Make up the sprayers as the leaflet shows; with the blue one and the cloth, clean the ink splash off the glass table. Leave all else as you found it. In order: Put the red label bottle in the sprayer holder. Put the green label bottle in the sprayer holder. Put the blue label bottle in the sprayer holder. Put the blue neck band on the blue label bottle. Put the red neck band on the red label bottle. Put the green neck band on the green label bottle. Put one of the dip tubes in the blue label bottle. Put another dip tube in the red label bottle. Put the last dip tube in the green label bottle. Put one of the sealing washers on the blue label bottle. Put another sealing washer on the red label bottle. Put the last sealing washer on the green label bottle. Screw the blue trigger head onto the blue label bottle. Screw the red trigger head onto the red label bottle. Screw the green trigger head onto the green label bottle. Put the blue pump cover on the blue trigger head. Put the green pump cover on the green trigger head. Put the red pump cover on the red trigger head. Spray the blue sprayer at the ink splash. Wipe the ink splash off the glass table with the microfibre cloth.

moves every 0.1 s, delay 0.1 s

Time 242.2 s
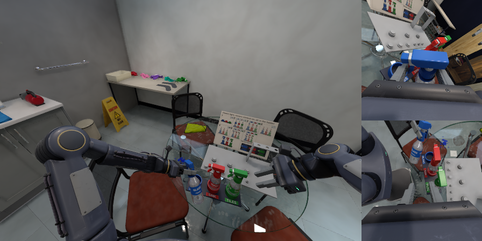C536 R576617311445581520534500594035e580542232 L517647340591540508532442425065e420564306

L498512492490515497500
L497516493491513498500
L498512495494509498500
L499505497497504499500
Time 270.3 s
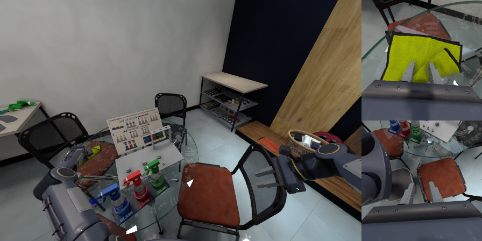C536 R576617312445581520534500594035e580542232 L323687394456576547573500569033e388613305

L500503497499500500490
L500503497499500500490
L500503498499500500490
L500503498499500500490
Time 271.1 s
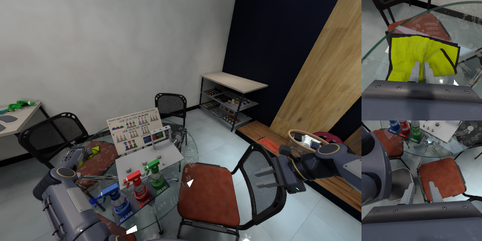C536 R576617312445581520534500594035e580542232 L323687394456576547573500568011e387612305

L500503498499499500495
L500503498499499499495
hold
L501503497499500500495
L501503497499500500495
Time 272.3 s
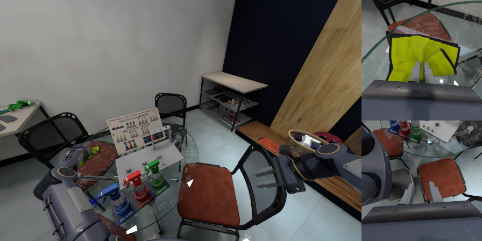C536 R576617312445581520534500594035e581542232 L323687394455576547573500569009e388612305

L502475494499501499500
L506461487497503497500
L511455480496506495500
L516454472495507494500
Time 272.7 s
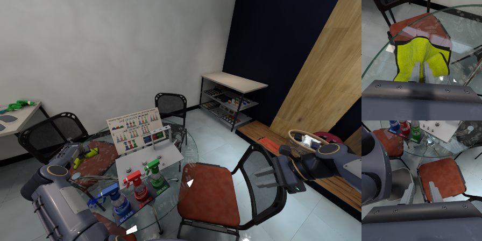C536 R576617311445581520534500594035e581542232 L325673389460580546576500565009e386599299

L519461465494507493500
L522467460494508493500
L525473455494509493500
L526479452494508494500e501468459
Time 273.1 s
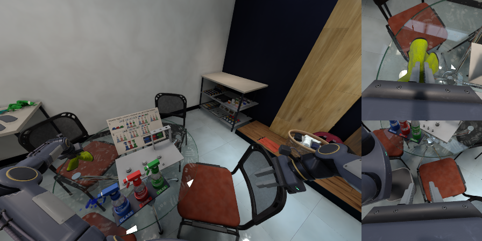C536 R576617311445581520534500594035e581542232 L334659373473586542582498557009e386582283

L526484451493508494500e504471461
L527488449493508494500
L528492448493509494500
L528496447493509494500
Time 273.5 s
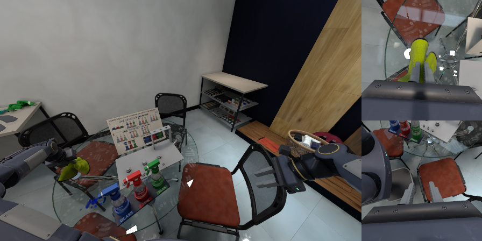C536 R576617312445581520534500594035e581542232 L345655352484592536588496548009e389569268

L527499447493508494500
L526503448493508495500
L526507449493508495500e514484476
L526512448492509495500e513487479
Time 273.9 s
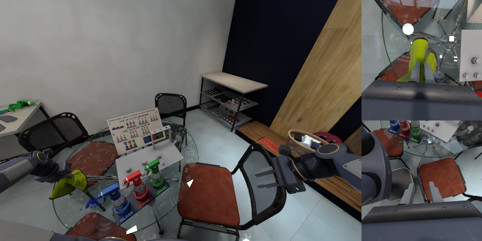C536 R576617312445581520534500594035e581542232 L355655333493596529592495540008e395562259

L525516449492509495500e512490483
L524521453492508496500e507494488
L523528456492508496500
L519537463493507496500
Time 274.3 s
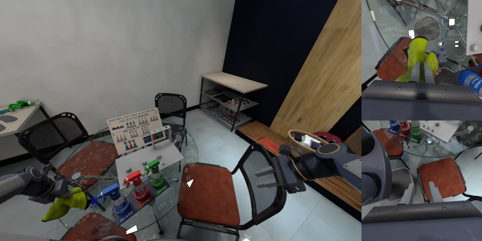C535 R576617312445581520534499594035e581542232 L366665310503599516596493528008e399558251

L514542471495506497500
L508538483
L504529492
L502515497
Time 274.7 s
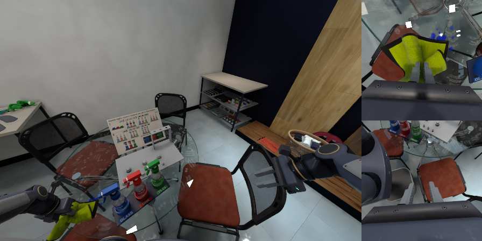C535 R576617312445581520534499594035e581542232 L370681302506599512597491523008e393564251

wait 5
L501499500
hold
hold
L500500500
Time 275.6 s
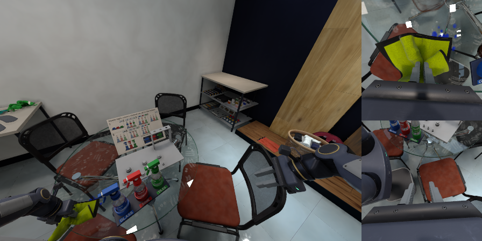C535 R576617312445581520534499594035e581542232 L370682302506599512597491524008e392564251

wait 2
L501502500
L501504500
L501505500
L500505499
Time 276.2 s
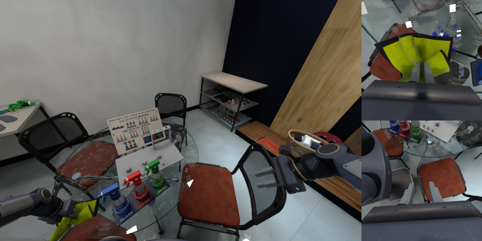C535 R576617312445581520534499594035e581542232 L370683302506599512597491524008e392565252

L500505499
L500505500
L501505500
L501505500500501500500
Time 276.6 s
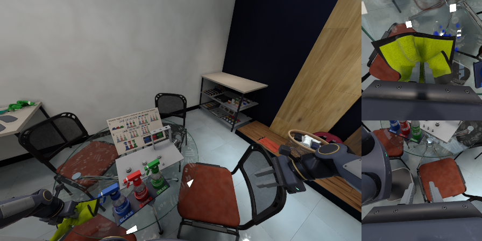C535 R576617312445581520534499594035e581542232 L370686302506599512597491524008e390567252

L501505500
L500506500
L500506499
L500507500
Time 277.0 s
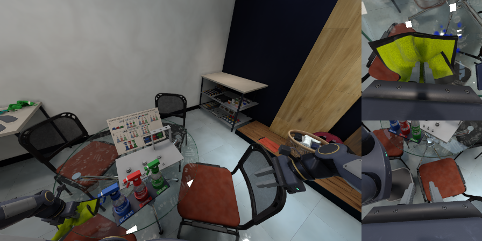C535 R576617312445581520534499594035e581542232 L370688302506599512597491523008e389568253

L500499500
hold
hold
hold
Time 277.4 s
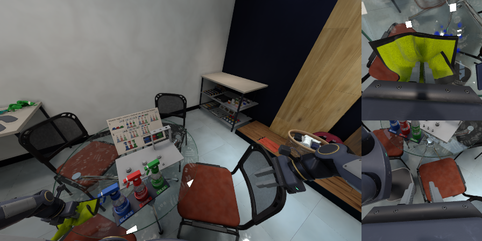C535 R576617312445581520534500594035e581542232 L370688302506599512597491523008e389568253

L501500499
hold
L506501503
L518501513501500500500
L529502522
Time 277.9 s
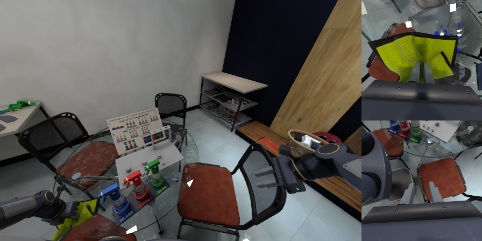C535 R576617312445581520534499594035e581542232 L372688304506599512597491523008e390568255

L533502525
L533501525
L533502525
L533502525
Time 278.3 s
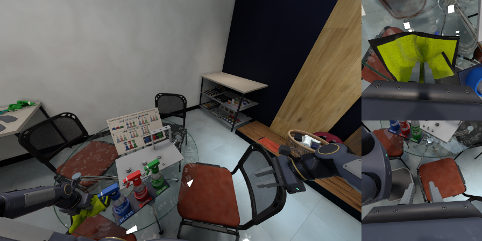C535 R576617312445581520534499594035e581542232 L385688314506599512597491523008e392566265

L533502525
L524502518
L499502501
L476502484
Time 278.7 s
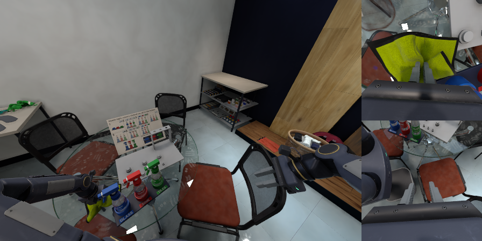C536 R576617312445581520534500594035e580542232 L395688322506599512597491523008e393565270

L466503477
L464503475
L464503475
L464503475
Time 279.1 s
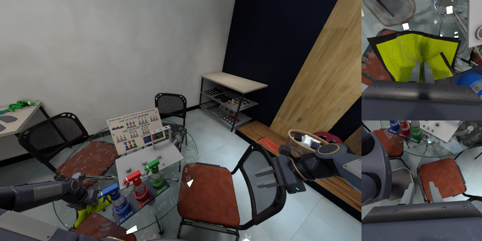C535 R576617312445581520534500594035e580542232 L382688314506599513597491523008e390567261

L464503476
L474503484
L499503502
L520503519
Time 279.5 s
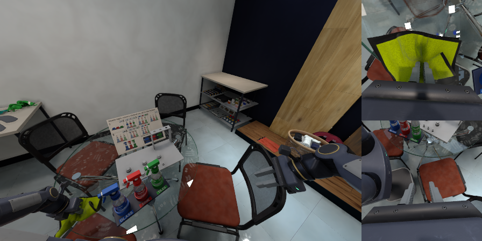C535 R576617312445581520534499594035e581542232 L370688307507599513597491523008e388569257

L530503528
L531503529
L531502528
L530502528
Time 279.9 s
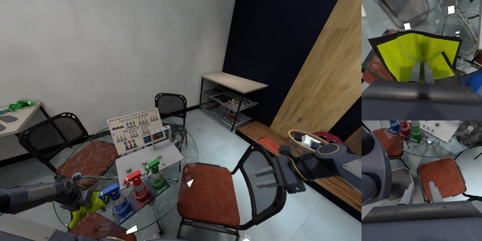C535 R576617312445581520534499594035e580542232 L382688318506599512597492523008e391567267

L531503528
L522503521
L498502502
L475503484
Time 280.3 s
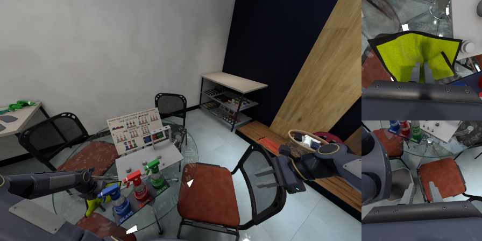C536 R576617312445581520534500594035e580542232 L391688328506599512597491523008e392568273

L464503476
L465503475
L465503476
L464503475
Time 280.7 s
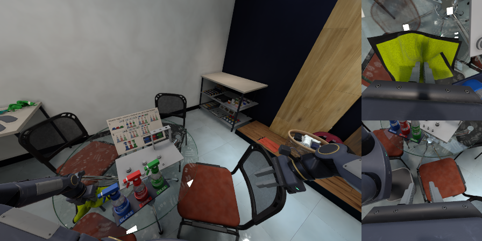C535 R576617312445581520534500594035e580542232 L378688319506599513597491523008e389569265

L464503476
L475503483
L499503502
L520503519
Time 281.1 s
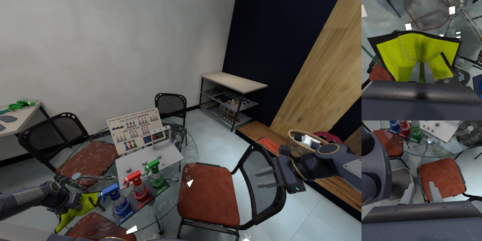C535 R576617312445581520534499594035e581542232 L366688312507599513597491523008e387571261

L530503528
L532503529
L531503528
L532502529
